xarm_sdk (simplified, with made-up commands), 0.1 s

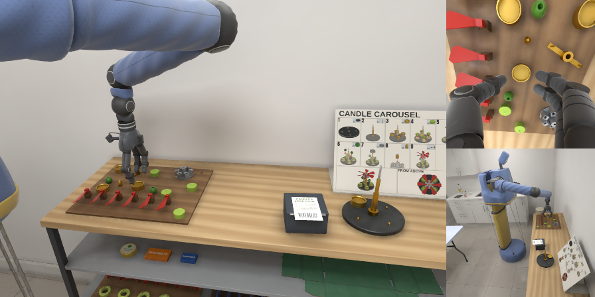R 688 86 74, 1 0 -100, 95 30 0, 54, tips 0 -39 176, 15 38 178, -15 38 178. Base. Camera -92 -703 638, 80 43 -41, 45 -89 -5
arm.set_servo_cartesian([687.7, 85.8, 74.3, 179.7, 0.4, 107.5])
arm.set_gripper_position(303)
arm.move_thumb(0.0, -38.9, 176.3)
arm.move_index(15.2, 37.9, 177.7)
arm.move_middle(-15.2, 37.9, 178.2)
base.move(0.0, 0.0, 0.0)

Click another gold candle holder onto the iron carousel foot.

arm.set_servo_cartesian([687.7, 85.9, 64.8, 179.7, 0.4, 107.5])
arm.set_gripper_position(304)
arm.move_thumb(0.0, -38.2, 176.6)
arm.move_index(15.2, 37.5, 177.6)
arm.move_middle(-15.2, 37.8, 178.3)
